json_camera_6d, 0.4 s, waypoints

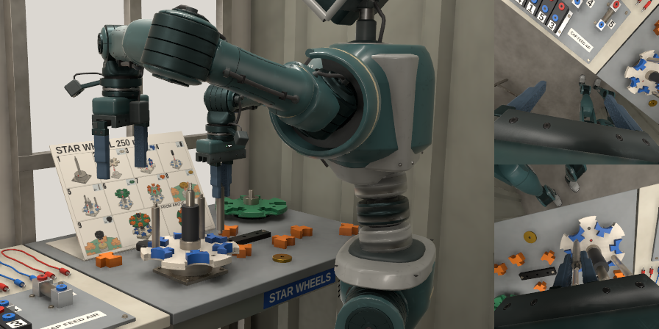R -58 61 1503, -1 98 18, -70 13 -70, 17. L -214 3 1160, -1 98 18, 36 -16 92, 110. Base. Camera 527, 1 -98 -18
{"right": {"position": [-0.058, 0.061, 1.503], "rotation": [0.716, 0.136, -0.685, -0.699, 0.125, -0.705], "gripper": 0.017}, "left": {"position": [-0.214, 0.003, 1.160], "rotation": [-0.933, -0.073, 0.354, 0.361, -0.160, 0.919], "gripper": 0.110}, "base": [0.000, 0.000, 0.000]}

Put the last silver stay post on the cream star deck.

{"right": {"position": [-0.072, 0.096, 1.463], "rotation": [0.716, 0.135, -0.685, -0.698, 0.119, -0.706], "gripper": 0.008}, "left": {"position": [-0.214, 0.003, 1.160], "rotation": [-0.933, -0.073, 0.354, 0.361, -0.161, 0.919], "gripper": 0.110}, "base": [0.000, 0.000, 0.000]}
